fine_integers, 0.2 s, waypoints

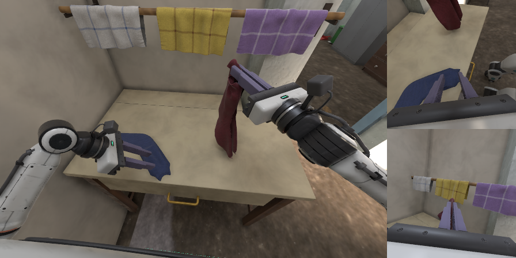R 539 -74 1144, 86 51 6, 51 -86 0, 6. L 389 192 878, 28 -50 -82, -87 -49 0, 44. Base. Head 6 49. Camera 148 8 1338, 66 7 -75, 10 -100 0
53894,-7404,114433,-18619,-5050,-19675,601,38884,19179,87801,23666,-13767,7455,4364,0,0,0,993,8502

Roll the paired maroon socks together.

54114,-7154,115820,-18383,-5121,-19702,463,38927,19139,87801,23727,-13745,7439,4364,41,0,0,994,8493
